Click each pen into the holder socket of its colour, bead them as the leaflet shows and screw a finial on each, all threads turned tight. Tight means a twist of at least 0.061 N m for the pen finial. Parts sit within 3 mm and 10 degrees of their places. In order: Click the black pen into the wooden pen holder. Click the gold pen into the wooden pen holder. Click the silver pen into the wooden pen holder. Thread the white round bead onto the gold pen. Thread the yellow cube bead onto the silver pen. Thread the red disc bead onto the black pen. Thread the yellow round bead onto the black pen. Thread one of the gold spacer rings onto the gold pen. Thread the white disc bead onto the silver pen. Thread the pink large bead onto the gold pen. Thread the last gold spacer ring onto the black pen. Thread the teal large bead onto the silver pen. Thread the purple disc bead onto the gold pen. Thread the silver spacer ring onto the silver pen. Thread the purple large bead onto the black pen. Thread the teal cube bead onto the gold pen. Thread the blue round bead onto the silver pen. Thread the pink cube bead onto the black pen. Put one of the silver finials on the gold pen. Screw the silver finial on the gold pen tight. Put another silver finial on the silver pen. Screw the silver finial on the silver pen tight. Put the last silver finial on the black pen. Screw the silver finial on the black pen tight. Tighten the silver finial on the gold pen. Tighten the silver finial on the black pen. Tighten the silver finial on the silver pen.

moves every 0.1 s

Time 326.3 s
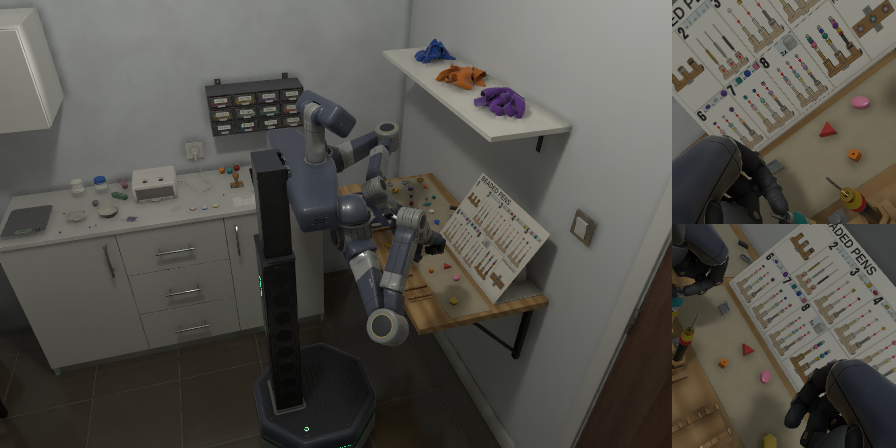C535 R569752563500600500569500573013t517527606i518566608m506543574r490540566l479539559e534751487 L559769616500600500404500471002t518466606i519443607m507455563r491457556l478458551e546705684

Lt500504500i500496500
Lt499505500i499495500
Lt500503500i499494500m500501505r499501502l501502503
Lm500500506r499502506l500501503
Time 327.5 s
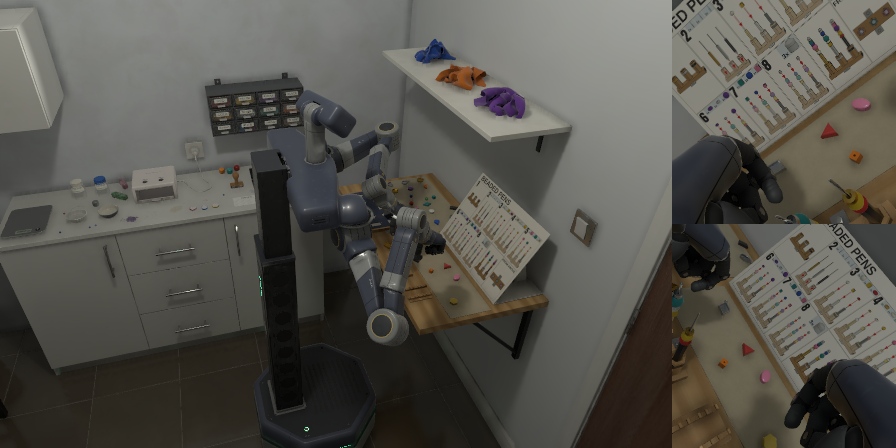C535 R569752563500600500569500573013t517527606i518566608m506543574r490540566l479539559e534751487 L559767616500600500404500471015t517475606i517432608m507457574r490460565l479461559e546705684

L504481510500502500500
L509481520500505500500m500500501
L515490532500508500500e469496543
L519500540500510500500
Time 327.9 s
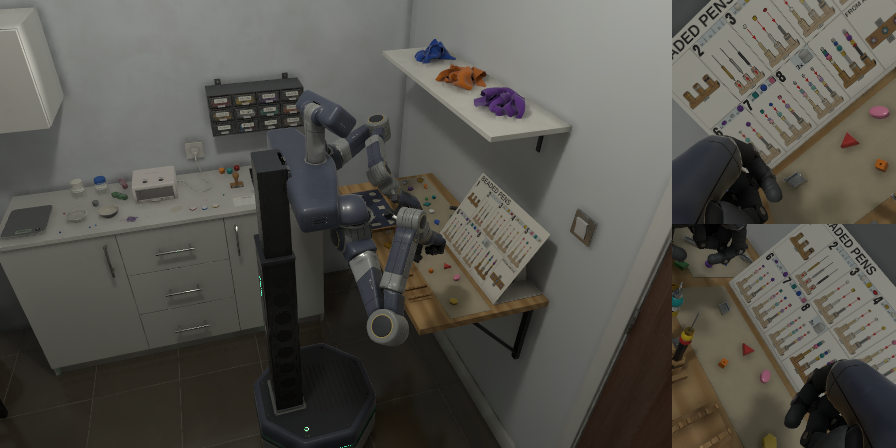C535 R569752563500600500569500573013t517527606i518566608m506543574r490540566l479539559e534751487 L565762627500600500402500480016t517475606i517431608m507457574r490460566l478461560e537702696

R498499502500500500500 L520509543500512500500
R499499501 L520515541500514500500
L520518540500514499500e454517536
L519520539500514499500e456515529
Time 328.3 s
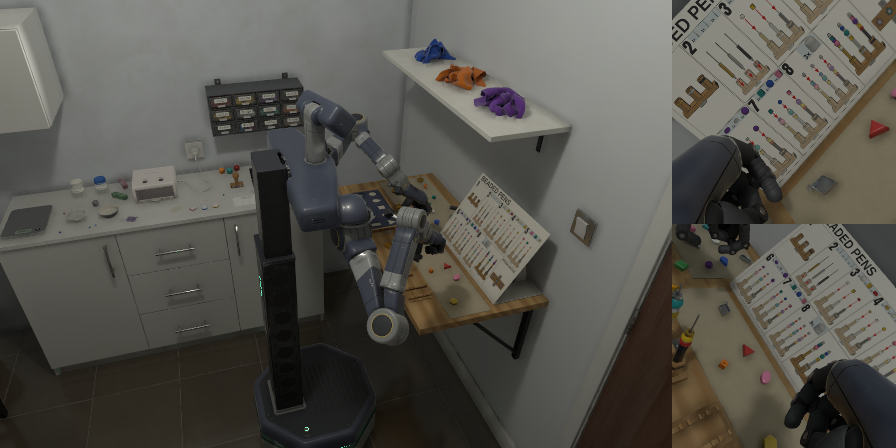C535 R569752563500600500569500573013t517527606i518566608m506543574r490540566l479539559e534751487 L574768645500600500400500500016t517475606i517431608m507457574r490460566l478461560e517709715

L519522539500514500500e462516521
L519522539500514500500e468515515
L519522539500514499500e473512511
L519523538500514499500
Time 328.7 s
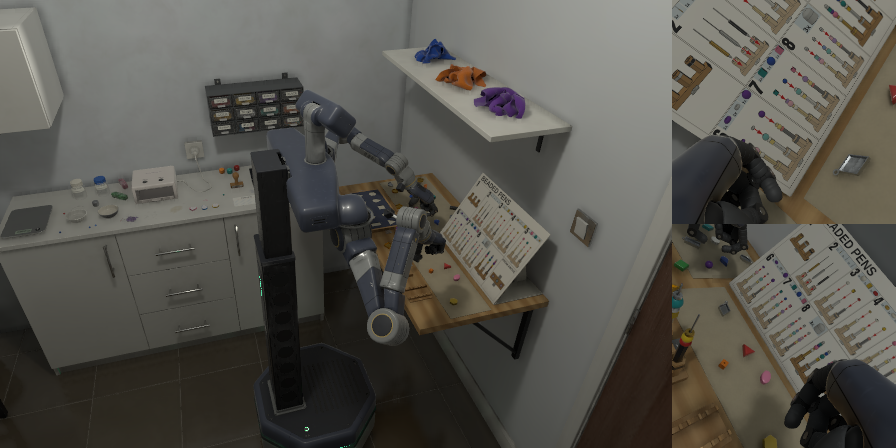C535 R569752563500600500569500573013t517527606i518566608m506543574r490540566l479539559e535751487 L583778662500600500402500522016t517475606i517431608m507457574r490460566l478461560e503715722

L519523538500513500500
L519522537500512500500
L516523532500510499500
L511524524500508499500
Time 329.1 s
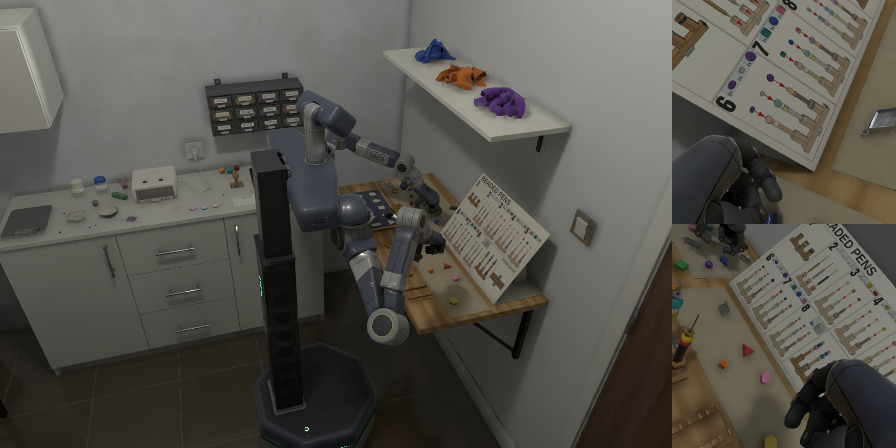C535 R569752563500600500569500573013t517527606i518566608m506543574r490540566l479539559e535751487 L591789677500600499407500537016t517475606i517431608m507457574r490460566l478461560e499722724

L505521513
L501516504e504507498
L500509500e503502499
hold
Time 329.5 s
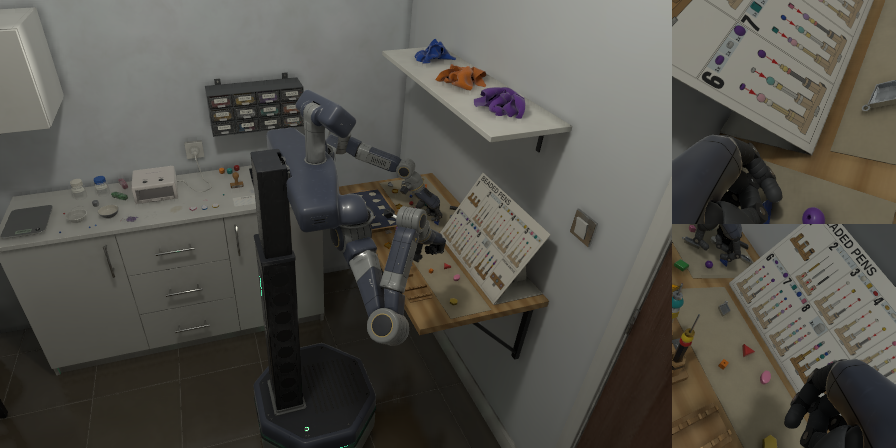C535 R569752563500600500569500573013t517527606i518566608m506543574r490540566l479539559e534751487 L592795679500600500408500539016t517475606i517431608m507457574r490460566l478461560e499727723

hold
hold
L498501499
L498504497
L498508495501501500500
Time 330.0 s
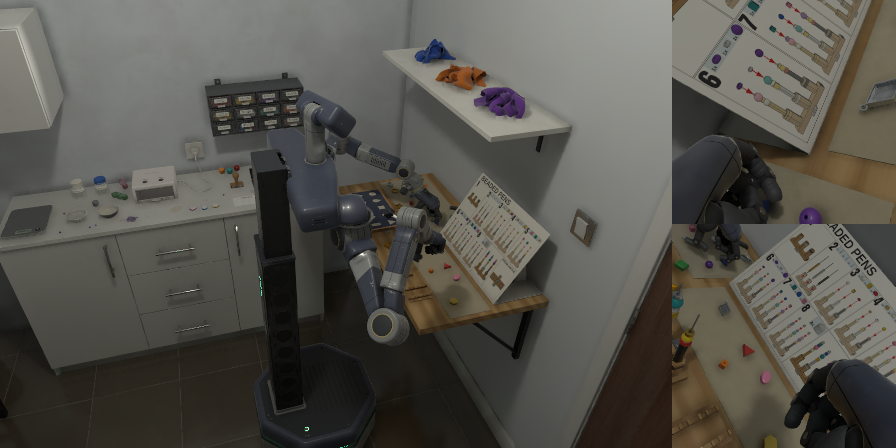C535 R569752563500600500569500573013t517527606i518566608m506543574r490540566l479539559e535751487 L592796679500600500408500539016t517475606i517431608m507457574r490460566l478461560e500728723

L498511494
L498513496
L498513497
L498510498
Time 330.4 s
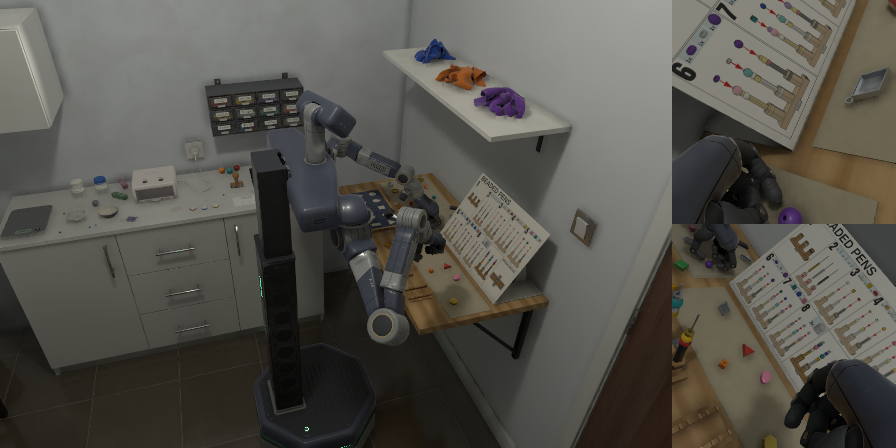C535 R569752563500600500569500573013t517527606i518566608m506543574r490540566l479539559e535751487 L591802677500600501408500540016t517475606i517431608m507457574r490460566l478461560e501731722

L499506499
L499503500
hold
hold
hold
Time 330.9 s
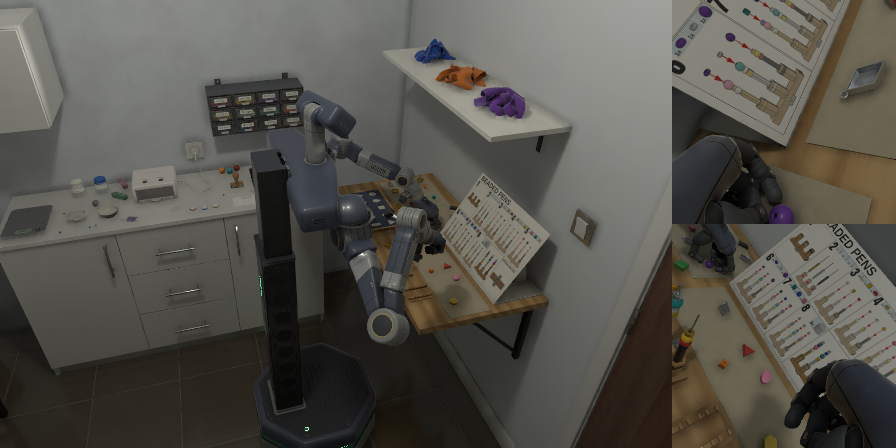C535 R569752563500600500569500573013t517527606i518566608m506543574r490540566l479539559e535751487 L591804677500600501408500540016t517475606i517431608m507457574r490460566l478461560e501732722

Lt501495500i501505500
hold
hold
Lt500498500i500505500
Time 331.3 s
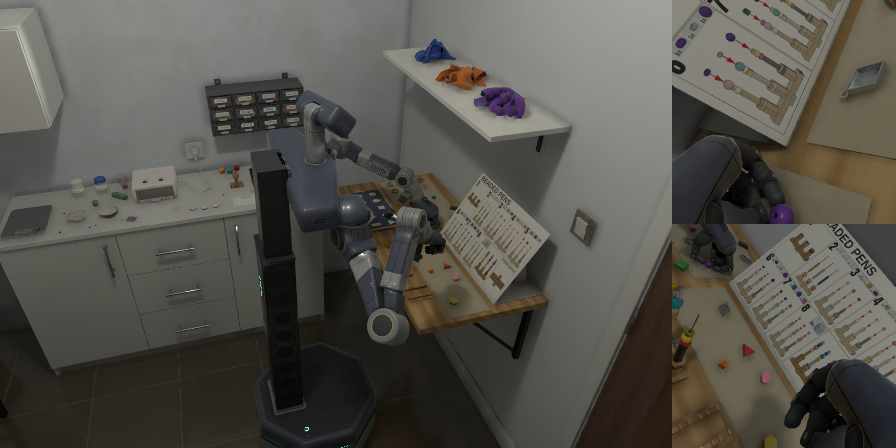C535 R569752563500600500569500573013t517527606i518566608m506543574r490540566l479539559e535751487 L591804677500600501408500540009t518471606i518436608m507457574r490460566l478461560e501732722

Li500505500
Lt500498500i500505500
Lt500499500i500501500
Lt500499499i500501499m500500498r500500499l501500499
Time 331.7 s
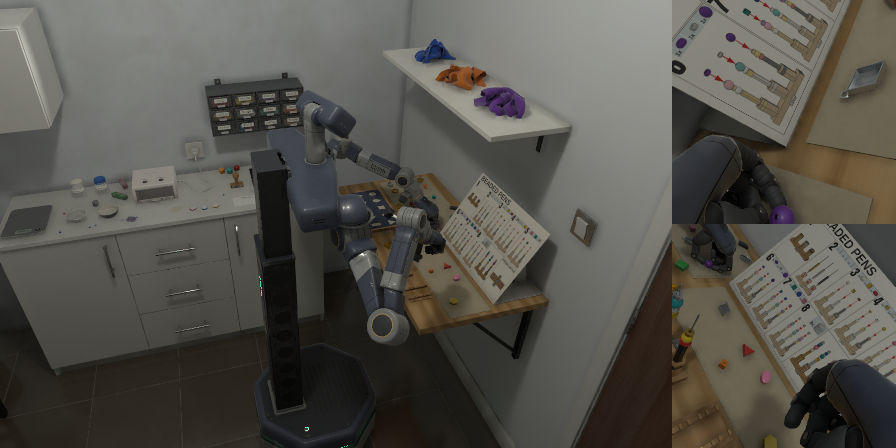C535 R569752563500600500569500573013t517527606i518566608m506543574r490540566l479539559e535751487 L591803677500600501408500540007t517470606i518439608m507457574r490460566l478461560e501732722

Lm500500497r500500497l501500497
Lt501498499i501503499m500500497
Lm500500497r500500497
Lm500500497r500499498l500499498
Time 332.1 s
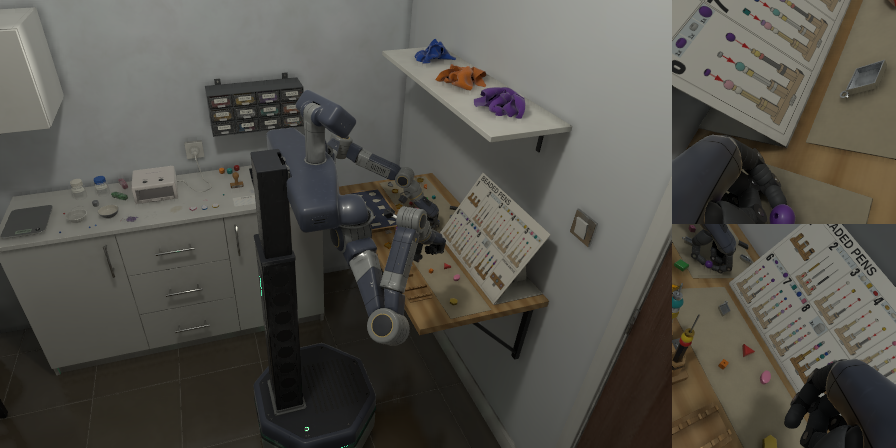C535 R569752563500600500569500573013t517527606i518566608m506543574r490540566l479539559e535751487 L591804677500600501408500540006t518469606i519440608m507457571r490460563l479461557e501732722

Li500503499r500499498
hold
hold
hold
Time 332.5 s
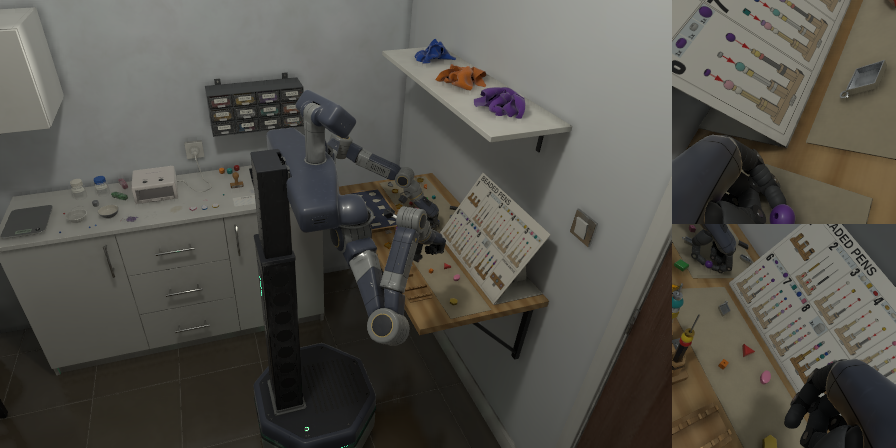C535 R569752563500600500569500573013t517527606i518566608m506543574r490540566l479539559e535751487 L591804677500600501408500540006t518469606i518440608m507457569r490459561l479460556e501732722

L499492500
L499482498e500488502
L496474490e502481502
L491470481
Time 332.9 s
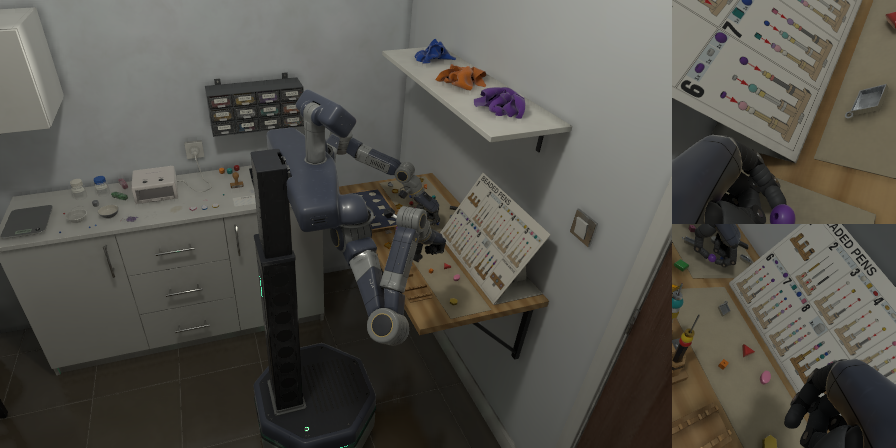C535 R569752563500600500569500573013t517527606i518566608m506543574r490540566l479539559e534751487 L590795674500600501408500540006t518469606i518440608m507457569r490459561l479460556e501727723

L487469470
L485470462
L483472459
L483472459e513482496
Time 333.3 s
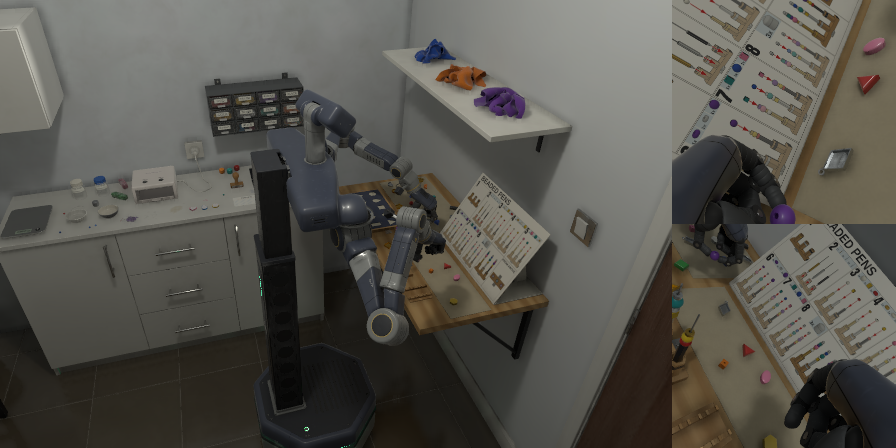C535 R569752563500600500569500573013t517527606i518566608m506543574r490540566l479539559e534751487 L584782657500600501408500540006t518469606i518440608m507457569r490459561l479460556e503720722

L483472459e518481493
L483472458e520483492
L483471458e523483489
R498500500 L482472459e525482485
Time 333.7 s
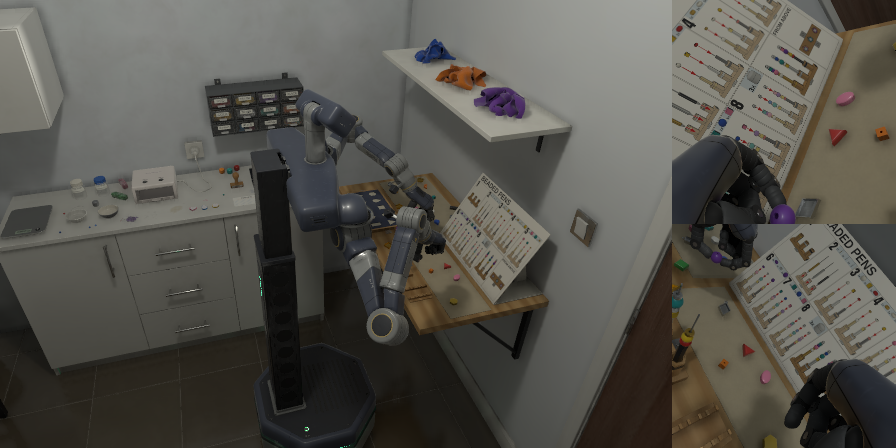C535 R569752563500600500569500573013t517527606i518566608m506543574r490540566l479539559e534751487 L577770639500600501408500540006t518469606i518440608m507457569r490459561l479460556e512711719

L482473458t499499500m500499499l500500499e527482483
L482475457e530483478
L482479456e532482473
L481484455e533483469
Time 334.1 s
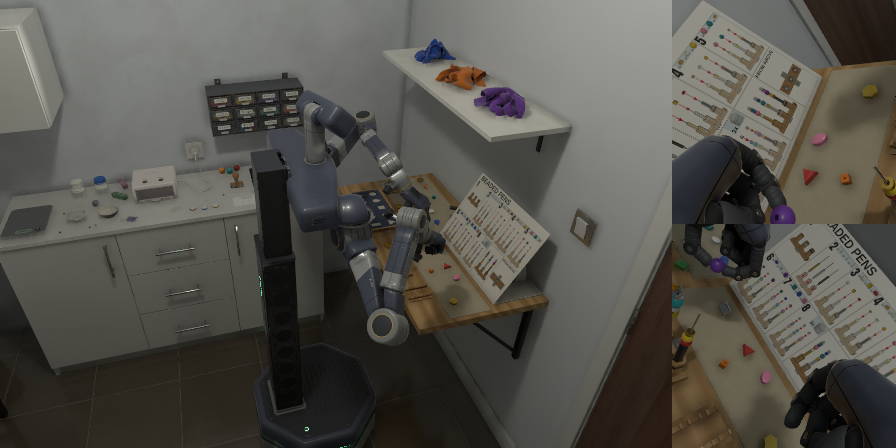C535 R569752563500600500569500573013t517527606i518566608m506543574r490540566l479539559e534751487 L569760620500600501408500540006t518469607i518440608m507456568r490459561l478460555e525703709

L482491457e532488467
L483497462e529493466
L488502473e521497474
L492505484e512499485
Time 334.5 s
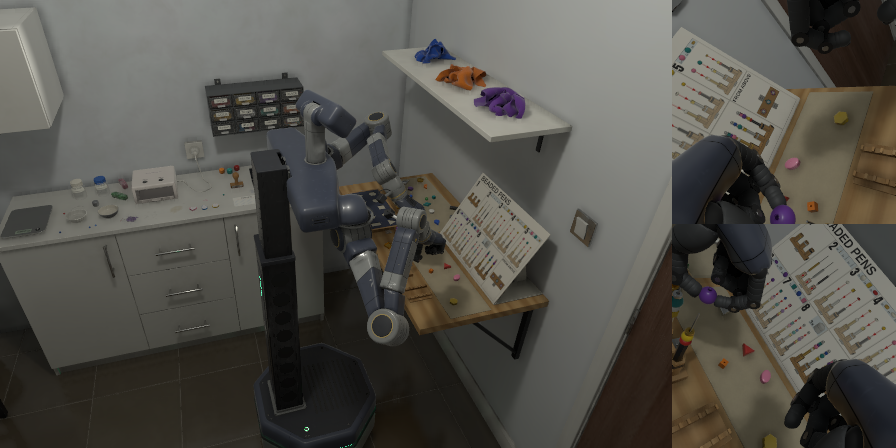C535 R569752563500600500569500573013t517527606i518566608m506543574r490540566l479539559e534751487 L563759605500600501408500540006t518469607i518440608m507456568r490459561l478460555e537699695

L495504493
hold
L499499501
hold
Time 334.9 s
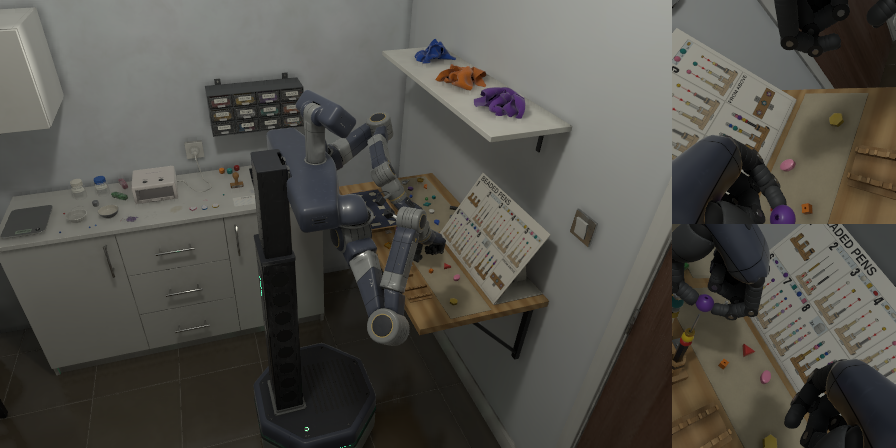C535 R569752563500600500569500573013t517527606i518566608m506543574r490540566l479539559e535751487 L563760604500600501408500540006t518469607i518440608m507456568r490459561l478460555e539699693

hold
L499503501
L499506502
L499506502
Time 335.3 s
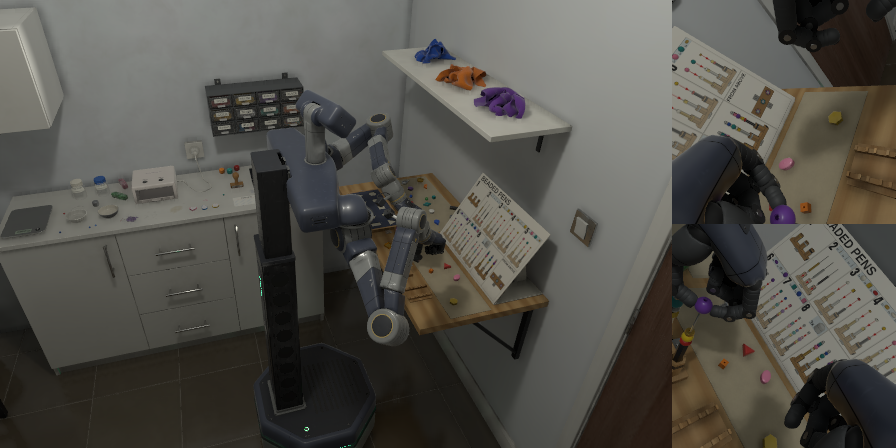C535 R569752563500600500569500573013t517527606i518566608m506543574r490540566l479539559e534751487 L563762604500600501408500540006t518469607i518440608m507456568r490459561l478460555e539700693

L499505501
L498504501
L498503500
L499503500
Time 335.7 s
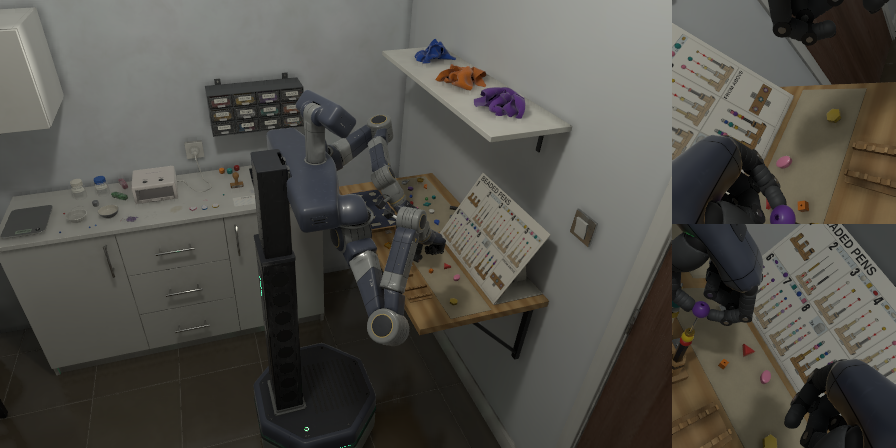C535 R569752563500600500569500573013t517527606i518566608m506543574r490540566l479539559e534751487 L563763604500600501408500540006t518469607i518440608m507456568r490459561l478460555e539701693

L499503501
L499505501
L500507501
L499510500
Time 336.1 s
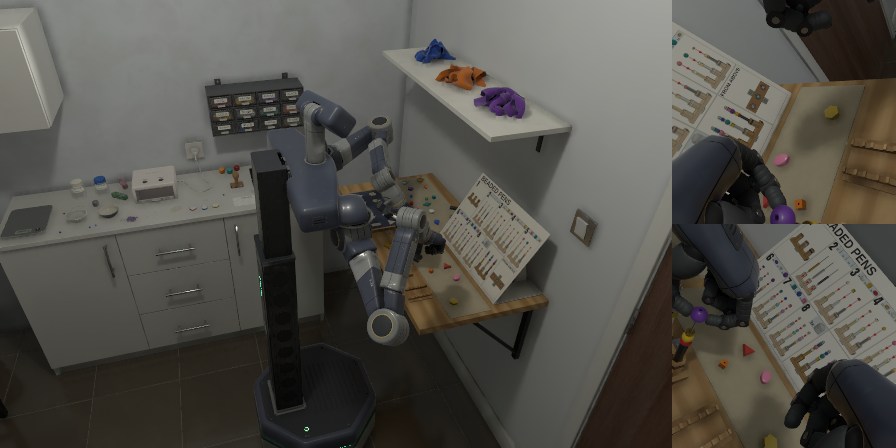C535 R569752563500600500569500573013t517527606i518566608m506543574r490540566l479539559e534751487 L563766604500600501408500540006t518469607i518440608m507456568r490459561l478460555e540703693

L499513500t499498498
L499512500
L499509501
L499505501e500499501
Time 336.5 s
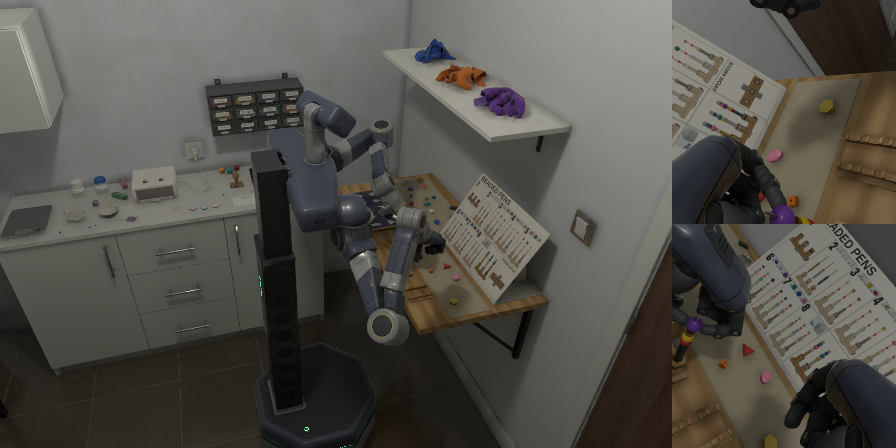C535 R569752563500600500569500573013t517527606i518566608m506543574r490540566l479539559e534751487 L563771604500600501408500540006t517468606i518440608m507456568r490459561l478460555e541706693

L499503501e500499500
hold
hold
hold
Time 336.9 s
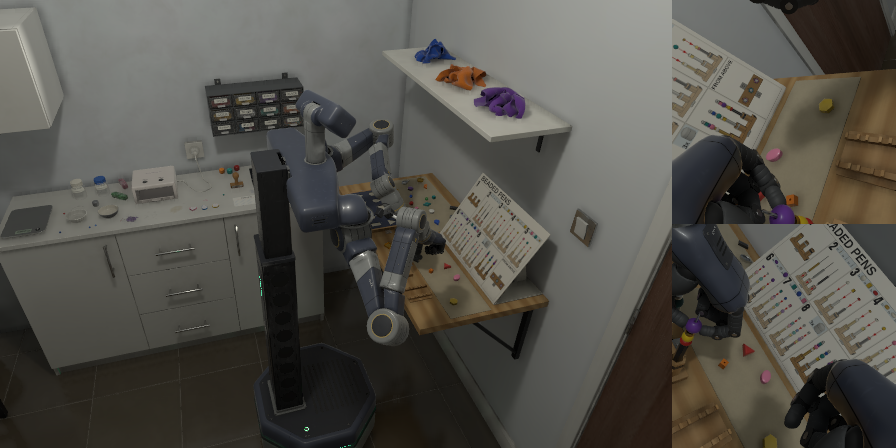C535 R569752563500600500569500573013t517527606i518566608m506543574r490540566l479539559e534751487 L563772604500600501408500540006t517468606i518440608m507456568r490459561l478460555e541706693

Lt500500499i500501500
Lt499500500i500501500
Lt500502500i500499500
Lt500503501i500497500
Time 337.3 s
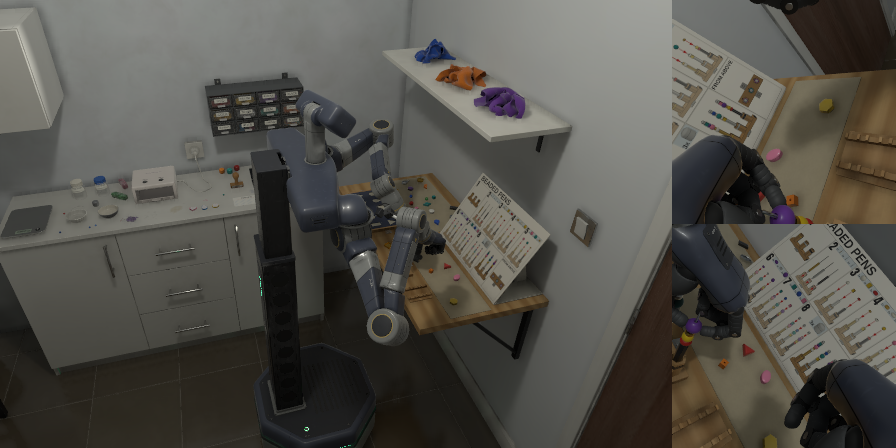C535 R569752563500600500569500573013t517527606i518566608m506543574r490540566l479539559e534751487 L563772604500600501408500540008t517470606i518439608m507456568r490459561l478460555e541706693

Lt500504500i500496500
Lt500506501i499493499m500500502r500500501l500500501
L499500500t500503499m500501504r500500502l500501502
Lt500501500m500501505l501502503
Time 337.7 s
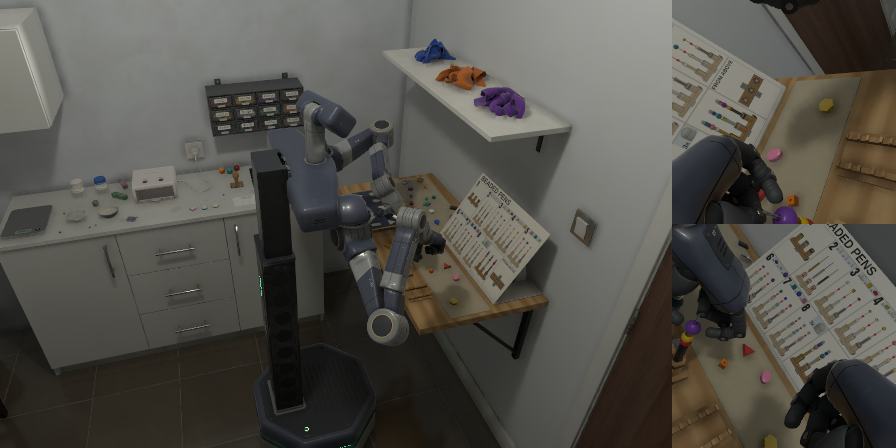C535 R569752563500600500569500573013t517527606i518566608m506543574r490540566l479539559e534751487 L563772604500600501408500540016t517475606i517432607m507456571r490459562l478460556e541706693

Lr500500502l501501503
Lr500500502
Lm499500501r500500502
Lr500500502l500500501
Ll500500501
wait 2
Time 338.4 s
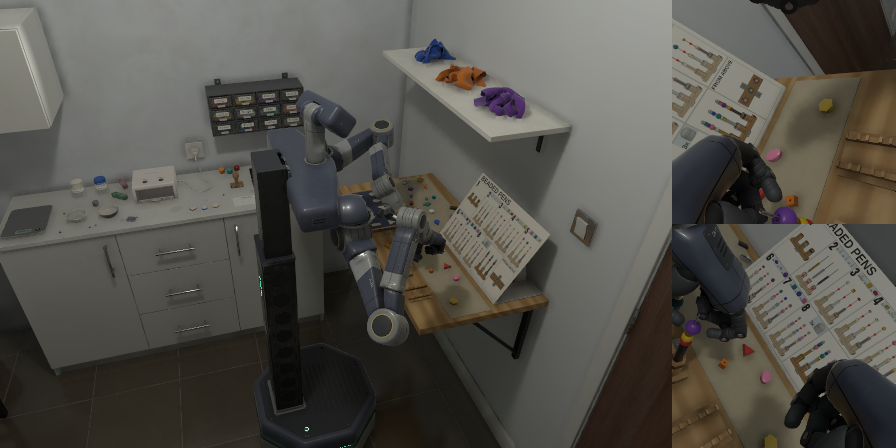C535 R569752563500600500569500573013t517527606i518566608m506543574r490540566l479539559e534751487 L563772604500600501408500540015t517474607i517431607m506457574r490459566l479461559e541706693

L498492501t500499499i500501500
L499483502t500497499i500502499m500500498r500500498l500500498
L501476509499496500500t500499500i500501500m500500501r500501500l501500500
L505473519499492499500t500498500i500502500m500500499r500500499l500500499e485485515
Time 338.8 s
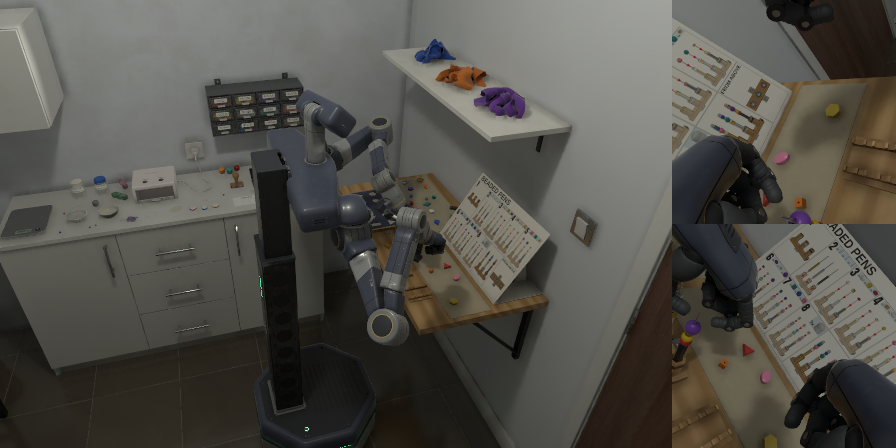C535 R569752563500600500569500573013t517527606i518566608m506543574r490540566l479539559e534751487 L564765606500600500407500538013t517473606i517433607m506457573r490460565l479461558e539703695

L508482531499488499500m501500498r500500498l500499498e479488522
L511494541498485499500l500500498e474495527
L511500543498483498500t500501500m500500502r500500502l500500501
L511501542498482498500t500499500i500502500m500500501r500500501l501500501
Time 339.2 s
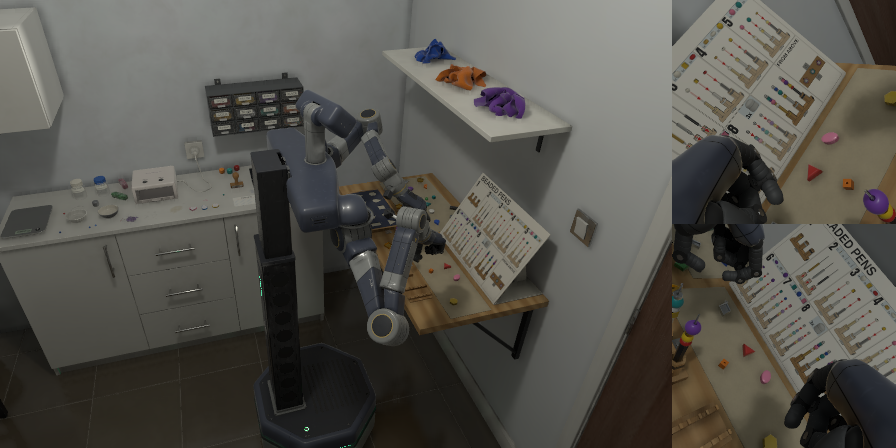C535 R569752563500600500569500573013t517527606i518566608m506543574r490540566l479539559e534751487 L568761622503600498401503517011t517472606i517434607m507457571r490460563l479461557e529700705

L511502539498482499500t501500500i500501500m500499503r500500502l500500502
L510503537499483499500t500498499i500502499m500499499r500500499l500500499
L510504536499483498500t500501500i500499500m500500501r500500501l500500501e483501512
L510506535499483498500e485501510
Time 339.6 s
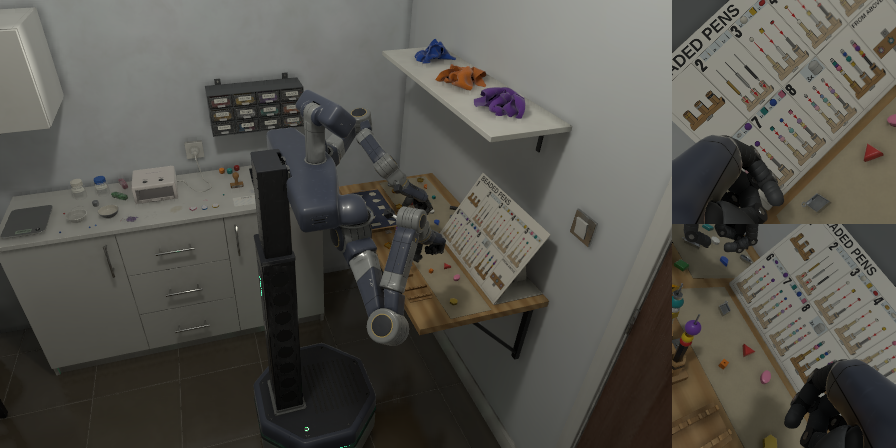C535 R569752563500600500569500573013t517527606i518566608m506543574r490540566l479539559e534751487 L574762638505600496401505490010t517471606i518435607m506456573r490460565l478461558e520702712

L509507534498482498500t500501501i500499501e487504509
L509507533498482498500
L509508532499483498500
L508509531499483498500
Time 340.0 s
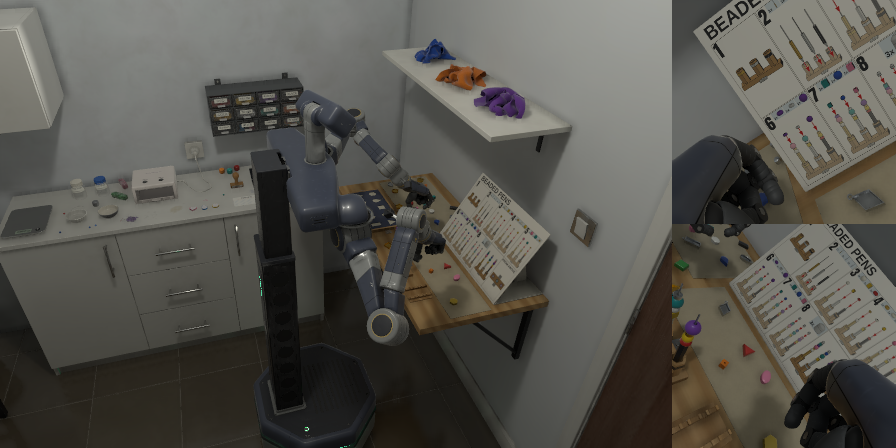C535 R569752563500600500569500573013t517527606i518566608m506543574r490540566l479539559e534751487 L578766653509599495407507464011t517472607i518434608m506457574r490460566l479461559e514704716

L508509531498482499500e495506503
L509509531498482498500e495506504
L508509531499483498500e496507503
L508509530499483498500e497507503
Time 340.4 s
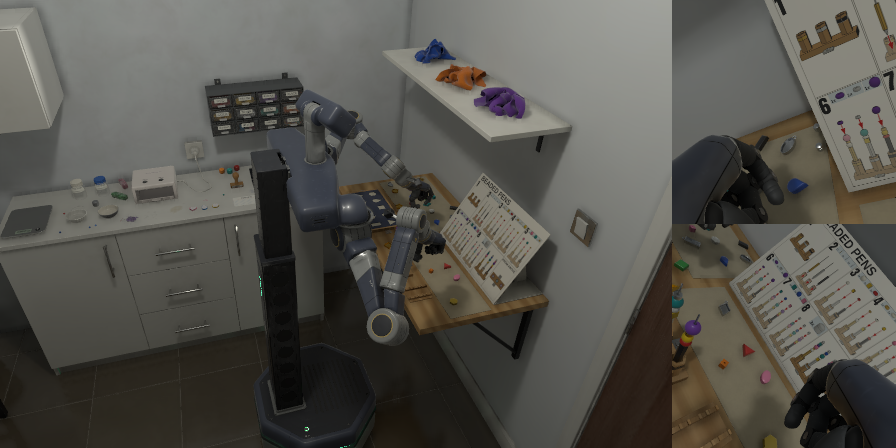C535 R569752563500600500569500573013t517527606i518566608m506543574r490540566l479539559e534751487 L582770667513599495420507440011t517472607i518434608m506457574r490460566l479461559e512708718

L508509531498482498500e498509502
L508509531498482499500e499509502
L508509530498483499500e500509501
L508509530499483498500e501507500
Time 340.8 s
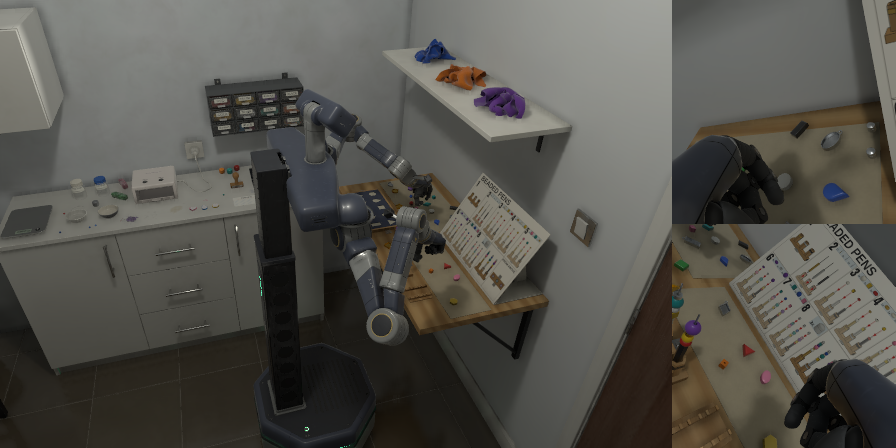C535 R569752563500600500569500573013t517527606i518566608m506543574r490540566l479539559e534751487 L587774680516599496439507421011t517472607i518434608m506457574r490460566l479461559e511711719

L509509531499483498500
L509508532498482498500
L509509532498482498500
L509509532499483498500e505508498
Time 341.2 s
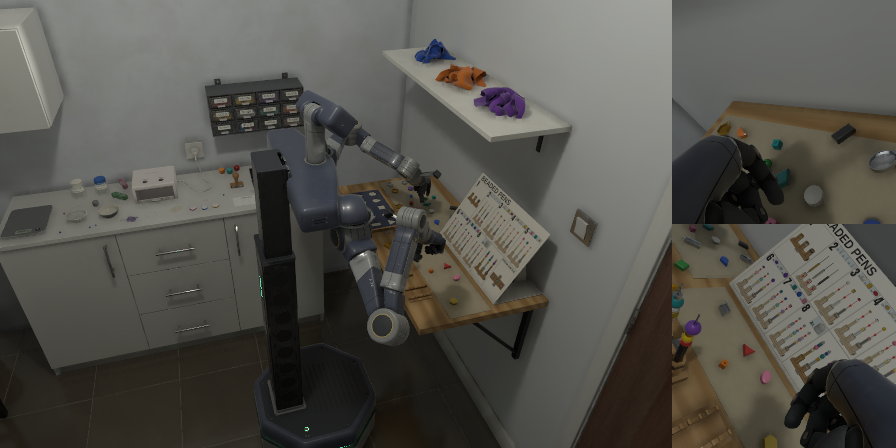C535 R569752563500600500569500573013t517527606i518566608m506543574r490540566l479539559e535751487 L591779695520598498463505407011t517472607i518434608m506457574r490460566l479461559e511716719

L509510533499483498500e505507498
L509510534498482498500e507509497
L510510535498482498500e506510497
L511510536499483498500e510509495
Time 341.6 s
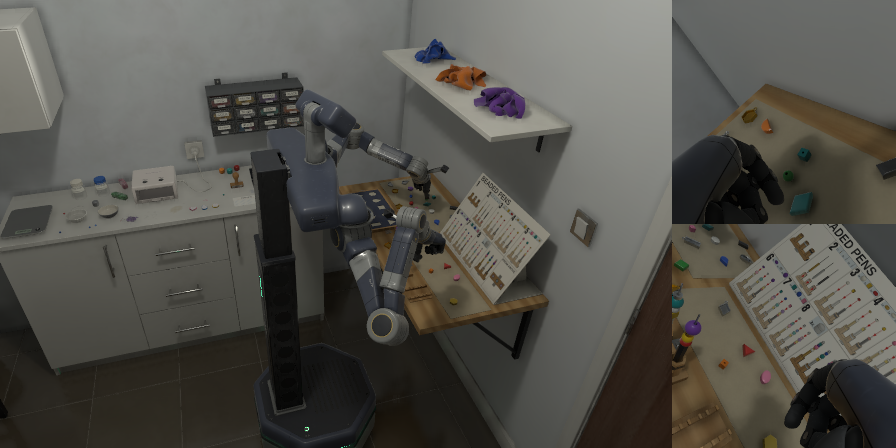C535 R569752563500600500569500573013t517527606i518566608m506543574r490540566l479539559e534751487 L596783710522598501489503401011t517472607i518434608m506457574r490460566l479461559e513719718

L511511538499483498500
L511512539498483499500
L510514536498485499500
L508518530499487498500
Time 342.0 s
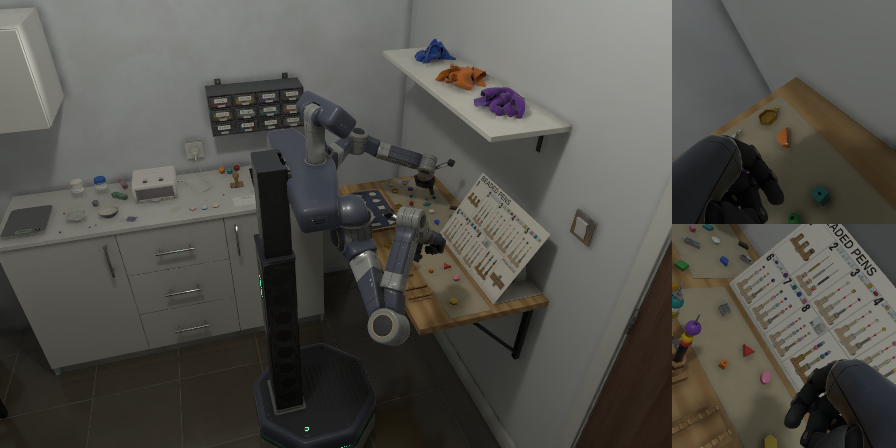C535 R569752563500600500569500573013t517527606i518566608m506543574r490540566l479539559e535751487 L601789727523597504514500401011t517472607i518434608m506457574r490460566l479461559e518725716

L505518518500492498500
L502516506e505508495
L500509501e504502497
hold
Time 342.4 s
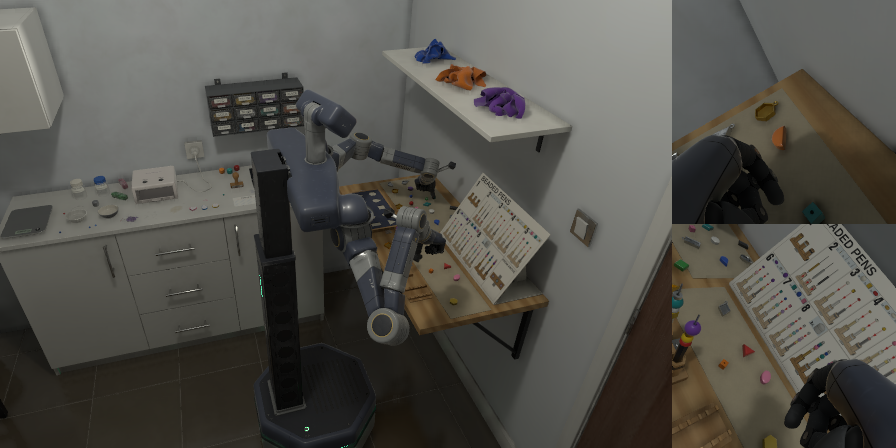C535 R569752563500600500569500572013t517527606i518566608m506543574r490540566l479539559e534751487 L603796732524597505521500402011t517472607i518434608m506457574r490460566l479461559e520728714

hold
L499499499
hold
L499500500500499500500
L500501501500498500500
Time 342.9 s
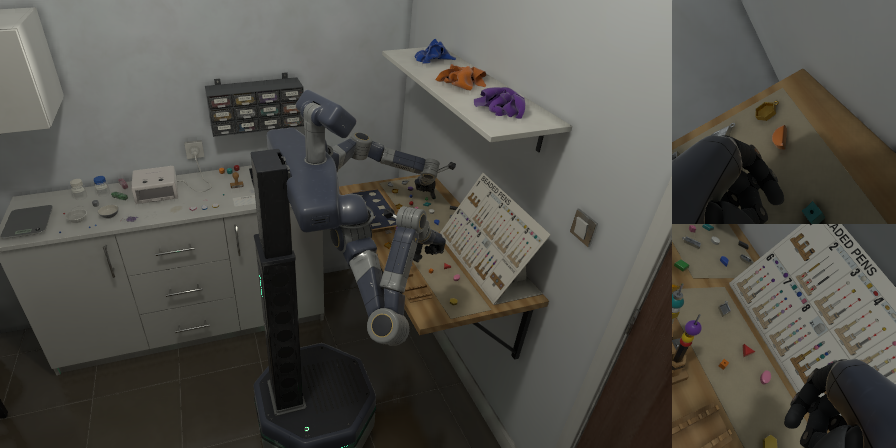C535 R569752563500600500569500573013t517527606i518566608m506543574r490540566l479539559e534751487 L603796732524597506522500402011t517472607i518434608m506457574r490460566l479461559e521728713

L501502500500497500500
L502502500500495500500
L502502501500493500500
L503503501500492500500
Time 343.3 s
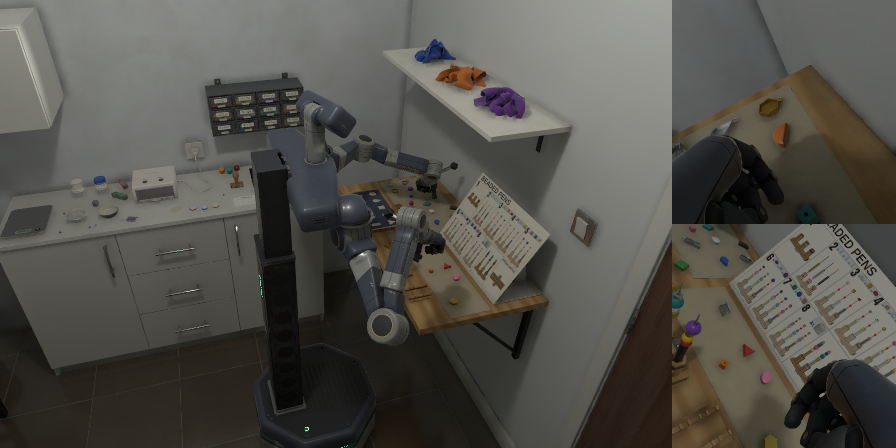C535 R569752563500600500569500573013t517527606i518566608m506543574r490540566l479539559e534751487 L604798732523597507530500405011t517472607i518434608m506457574r490460566l479461559e524730711

L503504501500492500500
L503504501500491501500
L503504502500491500500
L503504501500492500500
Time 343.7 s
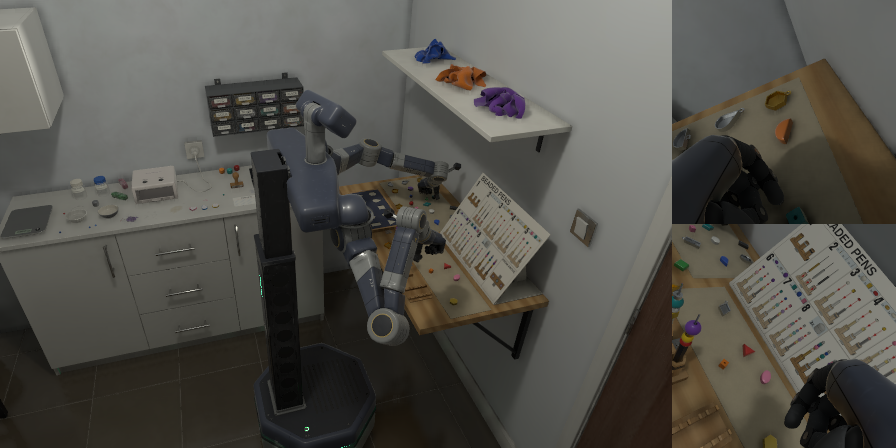C535 R569752563500600500569500573013t517527606i518566608m506543574r490540566l479539559e534751487 L606800733522597510543500409011t517472607i518434608m506457574r490460566l479461559e529732706

L502506501500494500500
L502508501
L501508502
L501506501
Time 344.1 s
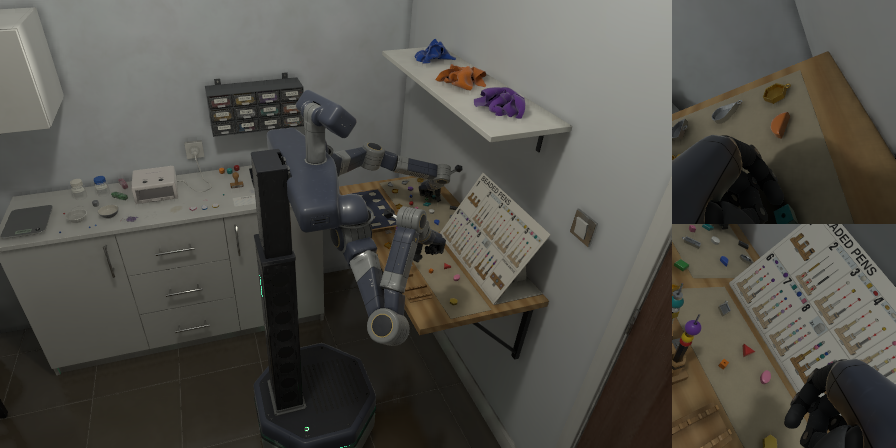C535 R569752563500600500569500573013t517527606i518566608m506543574r490540566l479539559e534751487 L607803734521597511546500411011t517472607i518434608m506457574r490460566l479461559e532734702

L500503500
hold
L499500500500499500500
hold
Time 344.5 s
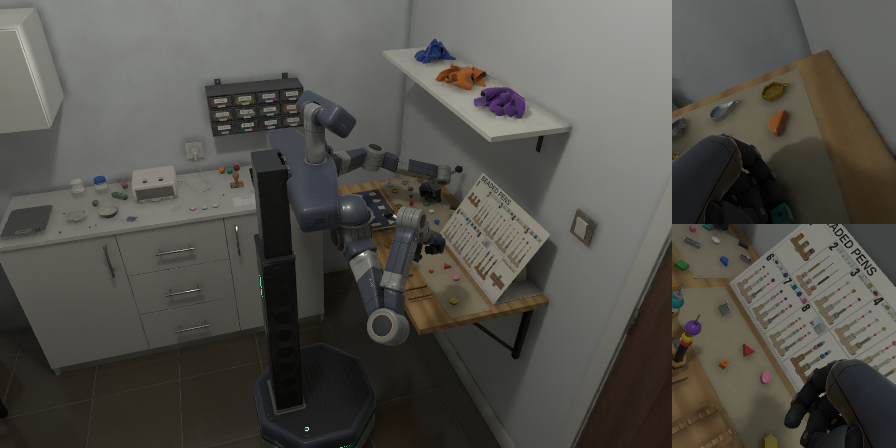C535 R569752563500600500569500573013t517527606i518566608m506543574r490540566l479539559e534751487 L607804734521597511547500412011t517472606i518434608m506457574r490460566l479461559e533735701

hold
L498499500t500496500i500504500
L498499501t500495500i500505500
Li500505500
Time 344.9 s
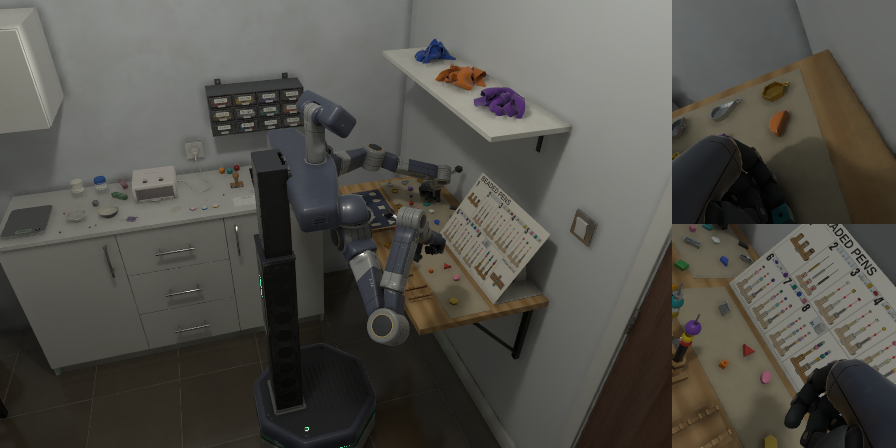C535 R569752563500600500569500573013t517527606i518566608m506543574r490540566l479539559e534751487 L607804734521597511547500412006t517468606i518438608m506457574r490460566l479461559e533735702

Li500505500
Li501505500
Lt500499500i501505500
Lt500502499i500501499
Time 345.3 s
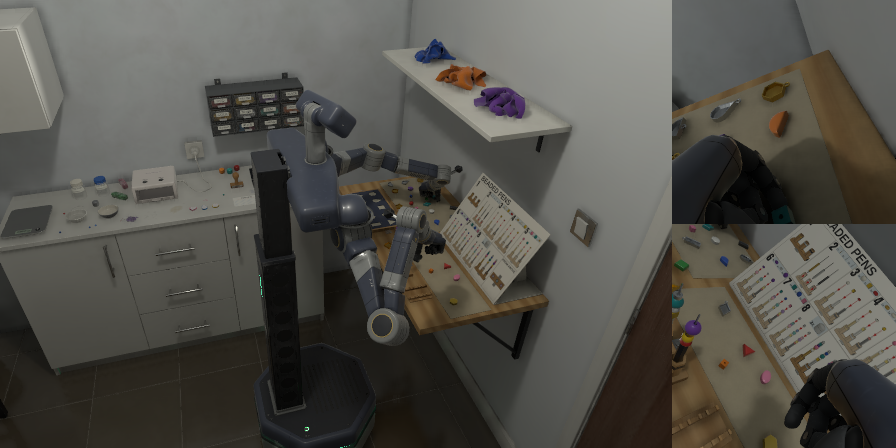C535 R569752563500600500569500573013t517527606i518566608m506543574r490540566l479539559e534751487 L607804734521597511547500412003t517467607i519442609m506457574r490460566l479461559e533735702

Lt500499498i500502498m500500499r500500499l500500499
Lt501498498m500500497r500500497l501500497
Lt501496499i501503499
Lm500500497r500500497
